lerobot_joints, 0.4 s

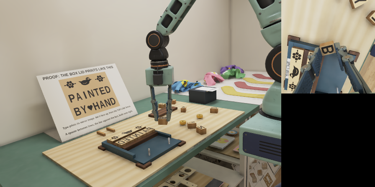R joints -4 19 10 121 -5 40 77, 424 84 93, 0 0 -100, -87 -50 0, 33. Torso joints 295. Base. Camera -134 728 379, 70 -68 -22, -71 -70 -8
{"j1.pos": -3.9, "j2.pos": 19.2, "j3.pos": 9.5, "j4.pos": 120.8, "j5.pos": -5.2, "j6.pos": 40.1, "j7.pos": 76.8, "grip.pos": 24, "t1.pos": 294.6, "forward.pos": 0.0, "left.pos": 0.0, "turn_left.pos": 0.0}

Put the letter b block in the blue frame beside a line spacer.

{"j1.pos": -14.6, "j2.pos": 18.8, "j3.pos": 4.7, "j4.pos": 122.4, "j5.pos": -2.2, "j6.pos": 38.7, "j7.pos": 108.7, "grip.pos": 20, "t1.pos": 294.7, "forward.pos": -0.2, "left.pos": 0.1, "turn_left.pos": 0.0}
